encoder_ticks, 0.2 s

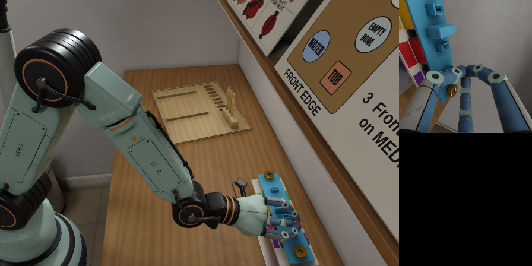R joints 15 16 125 -19 -41 44, 585 -114 158, 93 -4 -36, 28 -54 80, 0, tips 0 -6 146, 6 4 146, -9 6 147. Torso joints 227. Base. Camera 320 -516 756, 10 78 -62, 99 -12 0
2224,2233,3469,1828,1579,2550,0,0,-6,146,6,4,146,-9,6,147,227,0,0,2048

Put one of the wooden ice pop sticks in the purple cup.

2224,2233,3469,1828,1580,2550,0,0,-2,144,1,0,143,-3,2,144,227,0,0,2048
